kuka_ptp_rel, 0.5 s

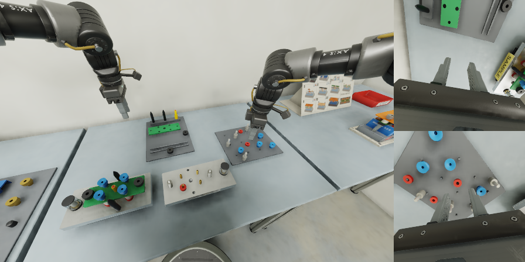R joints 121 24 -127 97 -64 26 84, 556 -230 947, -1 1 -100, -97 26 1, 38. L joints 132 26 -134 88 -70 39 -109, 570 299 1043, 0 0 -100, -96 -29 0, 36. Torso joints 651. Base. Head 1 43. Camera 133 1 1352, 73 2 -68, 2 -100 0

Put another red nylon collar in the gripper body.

R: PTP_REL {A1 -1.09, A2 0.56, A3 -0.45, A4 -0.23, A5 0.51, A6 -1.03, A7 -0.67}
L: PTP_REL {A1 -0.04, A2 -0.15, A3 0.02, A4 -0.09, A5 -0.02, A6 0.04, A7 0.04}
